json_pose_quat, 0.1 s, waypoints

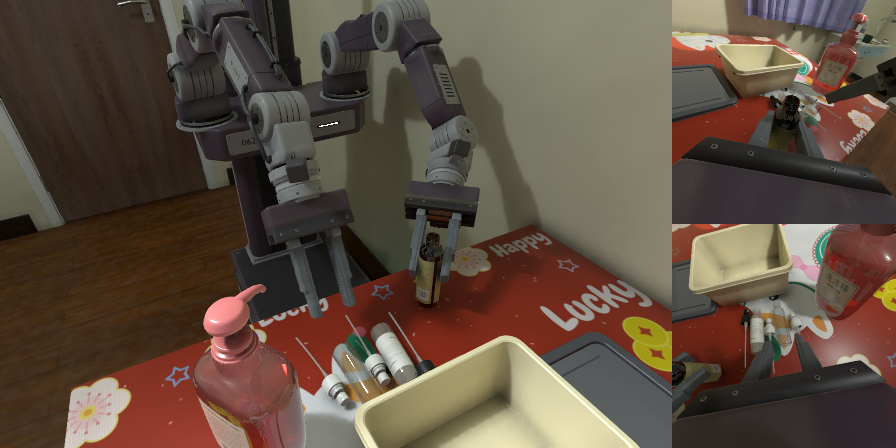R 703 -143 758, 59 -1 -81, 2 -100 3, 37. L 700 17 750, 66 -62 -42, -68 -73 0, 34. Camera 1075 -279 1147, -77 31 -55, 41 91 -6
{"right": {"position": [0.703, -0.143, 0.758], "rotation": [0.011, 0.951, 0.012, 0.308], "gripper": 0.037}, "left": {"position": [0.700, 0.017, 0.750], "rotation": [0.197, 0.784, -0.311, 0.499], "gripper": 0.034}}

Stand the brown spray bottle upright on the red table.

{"right": {"position": [0.714, -0.142, 0.759], "rotation": [-0.003, 0.948, 0.012, 0.317]}, "left": {"position": [0.699, 0.017, 0.750], "rotation": [0.198, 0.784, -0.311, 0.499], "gripper": 0.030}}
